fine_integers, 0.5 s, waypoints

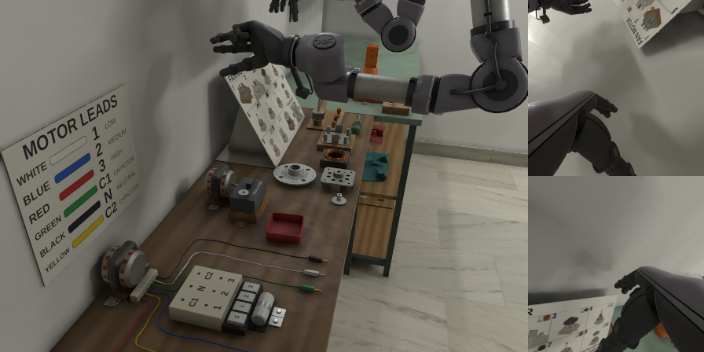R 462 -203 391, 13 1 -99, 73 -67 9, 96, tips 15 -12 123, 26 105 124, 5 106 125, -16 106 122, -40 102 103. L 469 319 382, 89 43 -17, -46 85 -25, 96, tips 15 12 123, 26 -105 124, 5 -106 125, -11 -40 66, -27 -38 59. Base. Camera 126 1180 619, 24 -84 -49, -96 -28 0
46243,-20287,39071,28269,12488,1900,9600,1499,-1204,12307,2592,10541,12444,500,10632,12533,-1610,10617,12174,-3972,10201,10319,46933,31862,38156,-6110,16383,1403,9600,1506,1229,12299,2592,-10543,12443,500,-10621,12529,-1133,-4044,6611,-2705,-3763,5933,0,0,0

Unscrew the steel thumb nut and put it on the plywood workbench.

46274,-20246,39050,28262,12481,1900,9600,1499,-1202,12307,2592,10539,12445,500,10631,12533,-1610,10615,12175,-3972,10200,10320,39598,36918,23380,-16559,19274,-1482,9600,1501,1195,12310,2592,-10541,12444,500,-10617,12531,-1114,-4047,6601,-2680,-3779,6000,-3,3,0
